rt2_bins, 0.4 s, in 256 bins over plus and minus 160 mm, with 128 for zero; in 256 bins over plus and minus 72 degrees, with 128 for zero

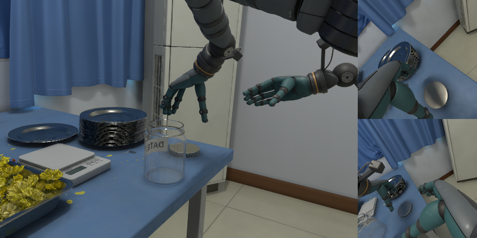R 487 61 169, -8 88 -47, 100 9 0, 96, tips 15 -12 123, 21 106 124, 4 106 125, -13 107 122, -28 104 102. L 542 246 115, -1 0 -100, -84 -54 0, 96, tips 15 12 123, 21 -106 124, 4 -106 125, -13 -107 122, -28 -104 102. Camera -251 512 316, 93 -28 -25, -28 -96 5

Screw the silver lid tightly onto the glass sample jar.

0 128 128 97 128 128 128 0 128 128 128 128 128 128 128 128 128 128 128 128 128 128 128 128 128 96 128 128 128 0 128 128 128 128 128 128 128 128 128 128 128 128 128 128 128
